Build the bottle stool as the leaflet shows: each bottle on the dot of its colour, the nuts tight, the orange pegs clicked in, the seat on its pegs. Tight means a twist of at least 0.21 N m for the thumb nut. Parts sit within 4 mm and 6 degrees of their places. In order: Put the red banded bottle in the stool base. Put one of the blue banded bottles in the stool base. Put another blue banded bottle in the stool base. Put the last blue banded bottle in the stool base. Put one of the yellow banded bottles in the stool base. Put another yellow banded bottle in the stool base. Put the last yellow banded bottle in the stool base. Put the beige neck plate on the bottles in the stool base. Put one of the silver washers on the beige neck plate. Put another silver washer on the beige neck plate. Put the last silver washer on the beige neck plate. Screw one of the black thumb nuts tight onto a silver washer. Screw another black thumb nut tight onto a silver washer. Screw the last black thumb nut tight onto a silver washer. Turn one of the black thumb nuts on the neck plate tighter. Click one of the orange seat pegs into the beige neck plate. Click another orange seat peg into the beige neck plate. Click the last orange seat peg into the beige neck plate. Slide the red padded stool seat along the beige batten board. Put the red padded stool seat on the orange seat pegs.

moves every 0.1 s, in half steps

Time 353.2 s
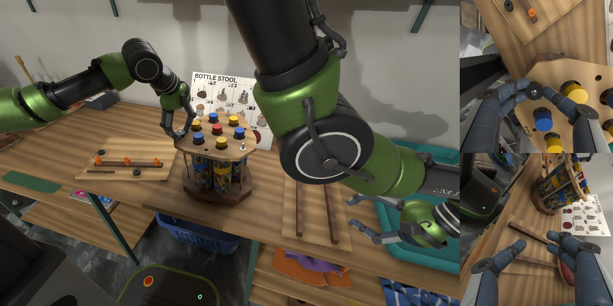C539 R576604324438553558497425566032t500475645i512524647m488524647e527535306 L463590386499600499570501571020t500518643i512481646m488480645e375546334

Lt500501500i500498500m500498500
L496498499501510498500t500502500i500497500m500497500
L496498499
hold
Lm500500499
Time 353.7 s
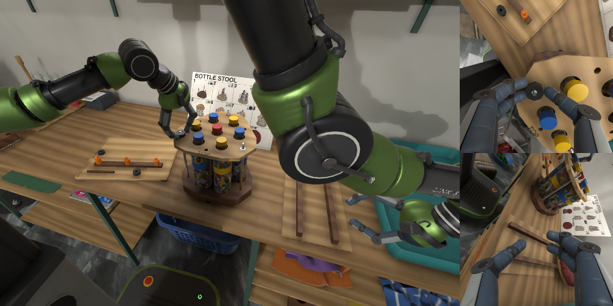C539 R576604324438553557497425566032t500475645i512524647m488524647e528535306 L463589386500600500576500565026t500521644i512478646m488477646e374546333

Lm500501500
L497500497500476500500
L494500498500436500500
L496500499500400500500
L496498499500382500500
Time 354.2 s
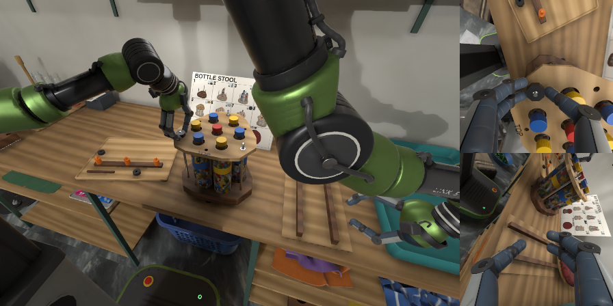C539 R576604324438553558497425566032t500475645i512524647m488524647e528535306 L462590386500600499544501590026t500521644i512478646m488478646e376546334

L498498499502376501500t500500499
L498498499502374501500
L498498499502374501500t500499499
L498496499500374500500
L498496499499396502500t500501503i500504501m500498501
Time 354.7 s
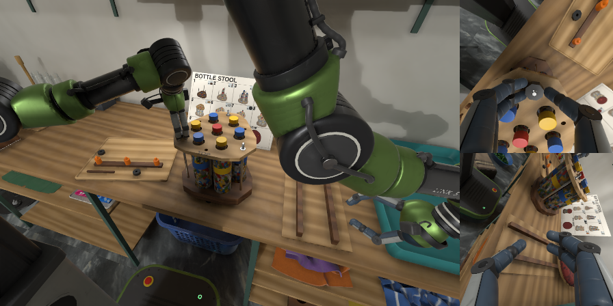C539 R576604324438553558497425566032t500475645i512524647m488524647e528535306 L462589386501600500453501588026t500521643i512478646m488478646e388546339

L498498499499436502500
L498498499499494502500t500500502i500499500
L498500499500556500500t500501500i500502499m500501500
L498500499500598500500t500493497i500508497m500507498
L497500497500620500500t500482492i500518494m500516495
